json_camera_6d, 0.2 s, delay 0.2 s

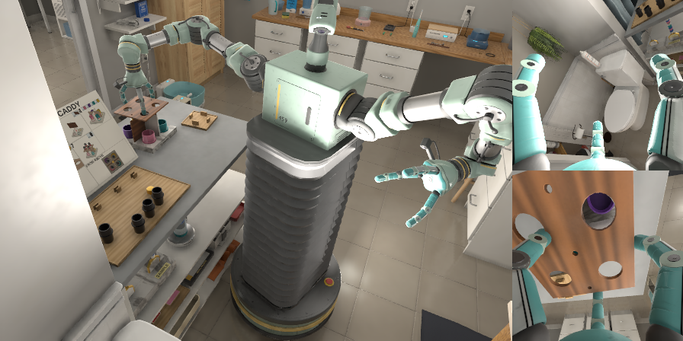R -492 -284 1502, -5 77 64, -45 -59 68, 118, tips 0 -72 147, 50 29 147, -61 36 147. L 354 52 881, -94 32 -14, -26 -37 89, 142, tips 0 82 147, 71 -41 147, -71 -41 147. Base. Camera 897, 5 -78 -63
{"right": {"position": [-0.492, -0.284, 1.502], "rotation": [-0.894, 0.251, -0.372, -0.446, -0.585, 0.677], "gripper": 0.118, "thumb": [0.000, -0.072, 0.147], "index": [0.050, 0.029, 0.147], "middle": [-0.061, 0.036, 0.147]}, "left": {"position": [0.354, 0.052, 0.881], "rotation": [-0.239, -0.872, -0.427, -0.259, -0.367, 0.894], "gripper": 0.142, "thumb": [0.000, 0.082, 0.147], "index": [0.071, -0.041, 0.147], "middle": [-0.071, -0.041, 0.147]}, "base": [0.000, 0.000, 0.000]}

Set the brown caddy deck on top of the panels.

{"right": {"position": [-0.492, -0.274, 1.509], "rotation": [-0.893, 0.251, -0.372, -0.447, -0.584, 0.677], "gripper": 0.103, "thumb": [0.000, -0.056, 0.149], "index": [0.032, 0.017, 0.146], "middle": [-0.044, 0.025, 0.150]}, "left": {"position": [0.354, 0.051, 0.881], "rotation": [-0.238, -0.872, -0.427, -0.259, -0.367, 0.894], "gripper": 0.142, "thumb": [0.000, 0.082, 0.147], "index": [0.071, -0.041, 0.147], "middle": [-0.071, -0.041, 0.147]}, "base": [0.000, 0.000, 0.000]}
